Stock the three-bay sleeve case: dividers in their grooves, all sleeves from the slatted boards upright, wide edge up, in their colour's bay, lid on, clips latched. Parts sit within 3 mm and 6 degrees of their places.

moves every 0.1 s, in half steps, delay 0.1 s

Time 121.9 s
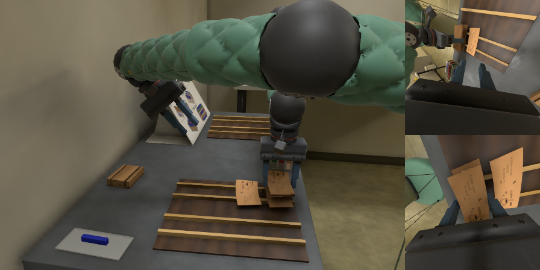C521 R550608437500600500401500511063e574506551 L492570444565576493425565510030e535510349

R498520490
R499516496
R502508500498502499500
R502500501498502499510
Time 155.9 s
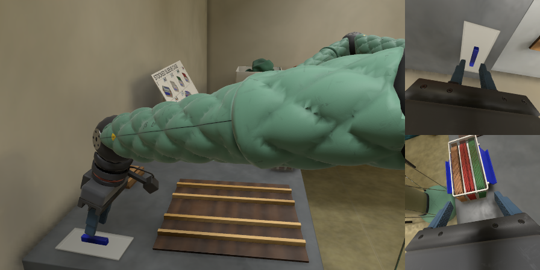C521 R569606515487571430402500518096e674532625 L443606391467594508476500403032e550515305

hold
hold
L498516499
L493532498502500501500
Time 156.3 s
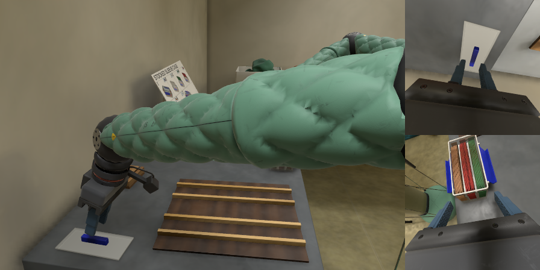C521 R569606515487571430402500518096e674532625 L442606391467594508476500403032e550515305

L495538497
L500530498
L502516500500500500500
hold
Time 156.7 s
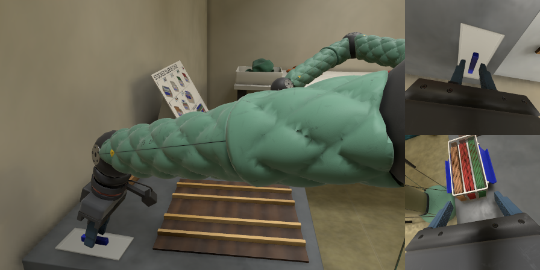C521 R569606515487571430402500518096e674532625 L441614391467594509476500403032e549519305

hold
hold
L501498498500500500468
hold
hold
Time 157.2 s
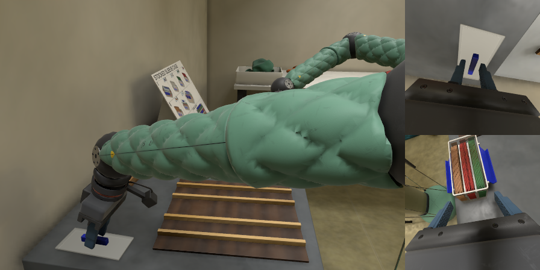C521 R569606515487571430402500518096e674532625 L441614391467594508476500403011e549519306

hold
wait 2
L504482501e491496515
L510458506500502500500e498484509
L529446524500510500500e501482504
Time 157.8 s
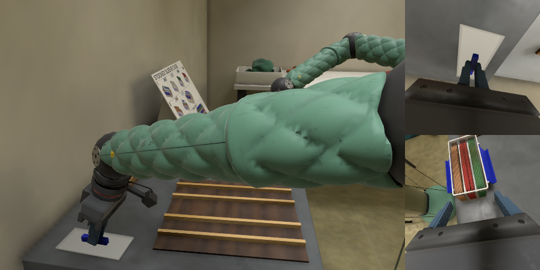C521 R569606515487571430402500518096e674532625 L442612391467594508476500403011e549517305

L558458549500520500500e504486499
L578470569500528500500e500490502
L585476573500532500500e499490504
L587478575500532500500e498492507
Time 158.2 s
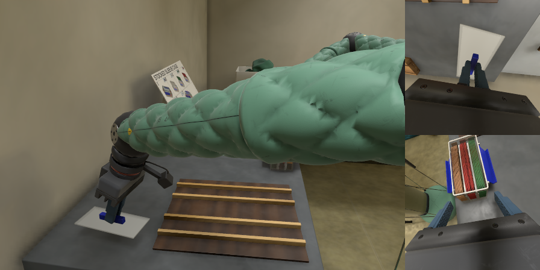C521 R569606515487571430402500518096e674532625 L454604402468594513461500408011e551512303

L587478575502530500500e496492509
L585478575501530498500e493496512
L587476575500532498500e490490519
L587478575500532500500e489492521
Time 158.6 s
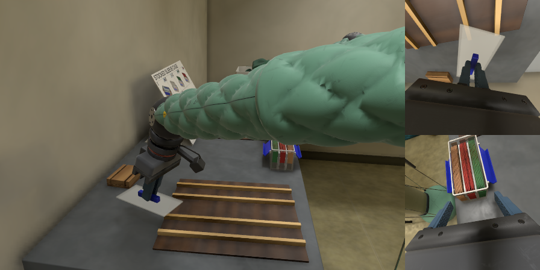C521 R569606515487571430402500518096e674532625 L470600415471594519444500417011e552510303

L588476577502532500500e488492524
L587476575502532500500e485494529
L587476573500532500500e483492531
L587478573500530500500e480496536
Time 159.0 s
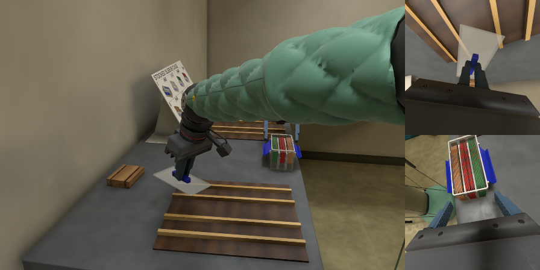C521 R569606515487571430402500518096e674532625 L491595433477594526425500434011e550506308

L587478573500530498500e479492540
L587482573501530498500e478492545
L589482574502532500500e477494547
L589484574500532500500e476494550
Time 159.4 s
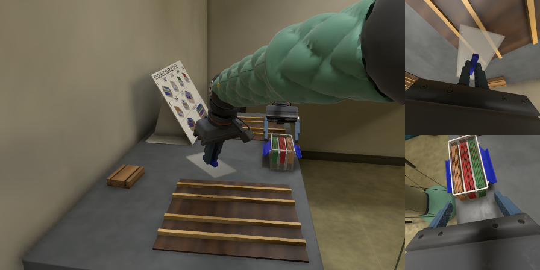C521 R569606515487571430402500518096e674532625 L509592449484594530412500452011e547503315

L587488573500530500500e473498556
L589490574500532500500e473500563
L587492573502530500500e474500567
L589496572502530500500e474502567
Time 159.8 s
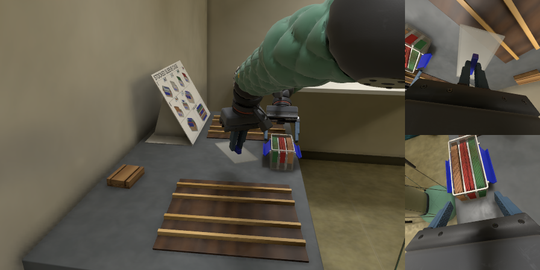C521 R569606515487571430402500518096e674532625 L525590462490594532404500471011e544502324

L591496574502532500500e472506577
L593496573500532500500e473506581
L591496574500532500500e474506585
L589496572500530500500e477506586
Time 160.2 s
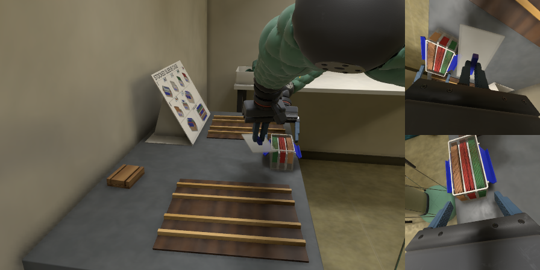C521 R569606515487571430402500518096e674532625 L546590479498594534400500495011e538500343

L589496572501530498500e479506588
L575504559502526500500
L554514542502520500500
L530518519500510500500
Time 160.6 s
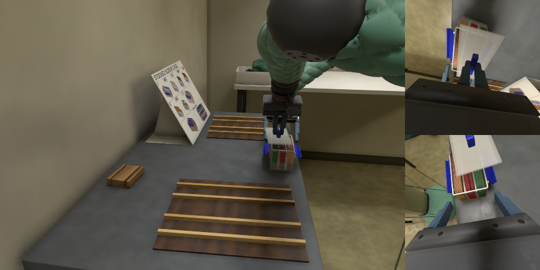C521 R569606515487571430402500518096e674532625 L562590492505594534401500514011e536500355

L512512505
hold
L501498498
hold
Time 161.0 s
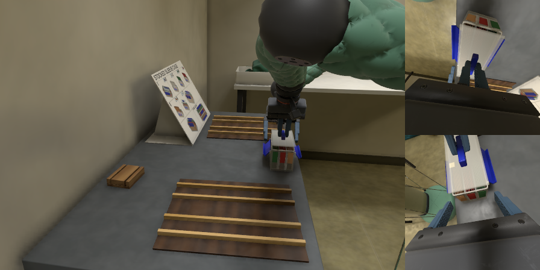C521 R569606515487571430402500518096e674532625 L565593495506594533402500518011e535502360

hold
hold
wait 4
L500500498
L499506496
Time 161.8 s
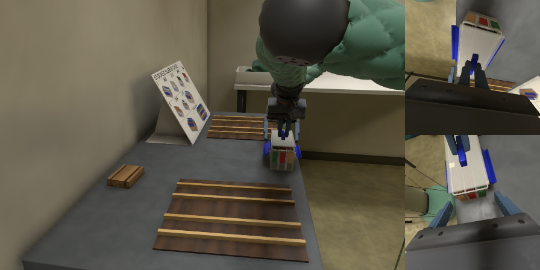C521 R569606515487571430402500518096e674532625 L565593495506594533402500518011e535502360

L499508496
L501508498
L501510498
L501510498
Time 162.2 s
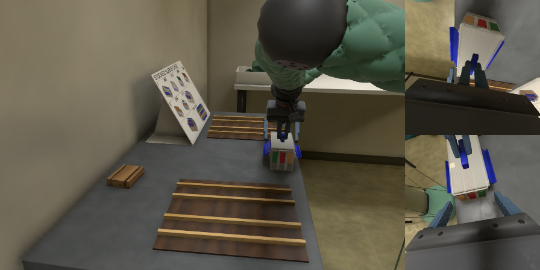C521 R569606515487571430402500518096e674532625 L565595495506594533402500518011e535503360

hold
L501500498
hold
hold
R498512486
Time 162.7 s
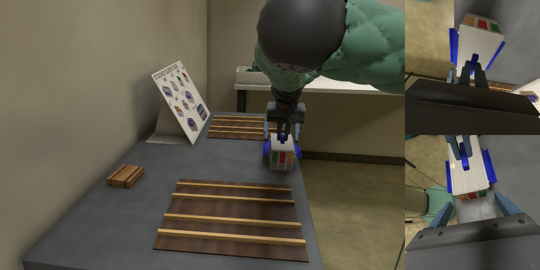C521 R569606515487571430402500518096e674532625 L565596495506594533402500518011e534504360

R497526472
R495530464
R495522464500502500500
R497504472
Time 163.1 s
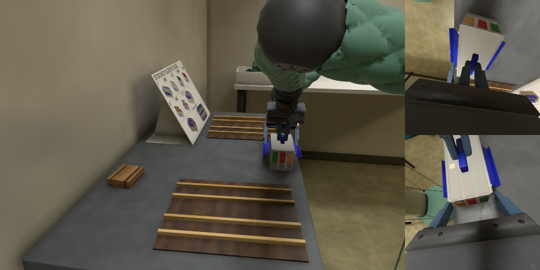C521 R568612509487571430402500518096e666533624 L565596495506594533402500518011e534504360

R499486482
R500474492
R501470496
R502466493 L502500500500500500500
